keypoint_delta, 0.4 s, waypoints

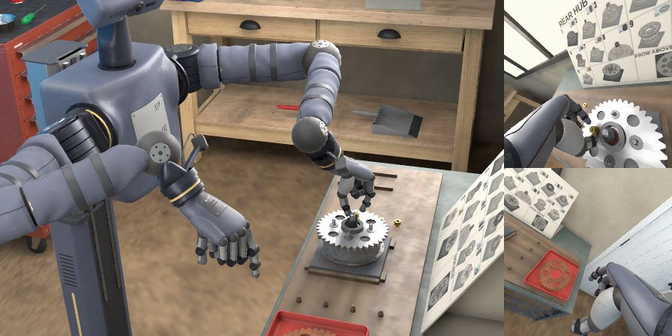R -66 724 1003, 0 100 0, 91 0 -42, 56, tips 15 -1 125, 15 95 126, 6 44 74, -10 40 65, -22 39 59. L 194 853 1370, 0 100 0, -92 0 -39, 10, tips 15 -29 124, 15 -64 125, 7 -44 74, -10 -40 66, -21 -39 60. Base. Camera 1826, -2 48 88, 100 4 0

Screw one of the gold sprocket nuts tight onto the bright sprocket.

R500500500496500502504500498i500500500m500500499r500500500l501500500 L500507500508500503493500497t500493500i501505500m500500500r500500500l500500500 B500500500
